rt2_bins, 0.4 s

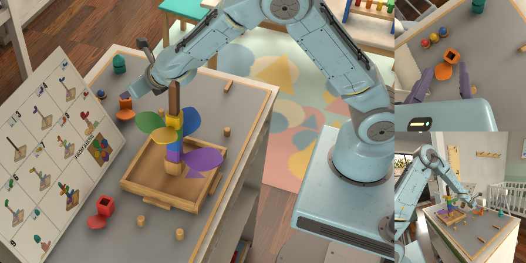R 654 66 96, 65 -25 -71, -35 -94 1, 55. Base. Camera 116 1039 1036, 25 -66 -71, -93 -37 1

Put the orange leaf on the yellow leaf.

0 135 127 119 130 133 132 61 128 128 128
